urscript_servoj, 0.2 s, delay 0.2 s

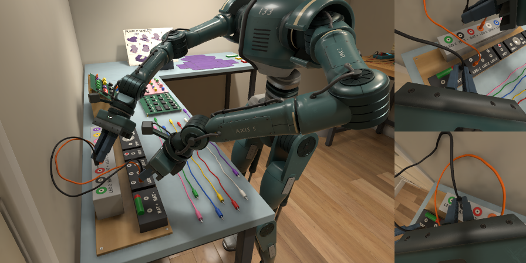R joints 77 -10 -98 42 64 -36 31, 656 147 977, 57 40 -71, 57 -82 0, 11. L joints 70 60 -94 98 79 -26 -1, 548 229 950, 53 -46 -72, -64 -77 2, 11. Torso joints 488. Base. Camera 608 776 1365, -31 -82 -48, -94 35 0
servoj([1.3495, -0.1681, -1.7046, 0.7301, 1.1226, -0.6274, 0.5339]) # right
rq_move(230) # right
servoj([1.2211, 1.0556, -1.6374, 1.7036, 1.3745, -0.4594, -0.0159]) # left
rq_move(230) # left
set_torso([0.488])
set_base([0.000, 0.000, 0.0000])

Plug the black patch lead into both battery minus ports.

servoj([1.2947, -0.1926, -1.7100, 0.6643, 1.1024, -0.5770, 0.5066]) # right
rq_move(255) # right
servoj([1.1459, 1.0159, -1.6500, 1.6377, 1.3339, -0.3794, -0.0256]) # left
rq_move(255) # left
set_base([0.000, 0.000, -0.0002])
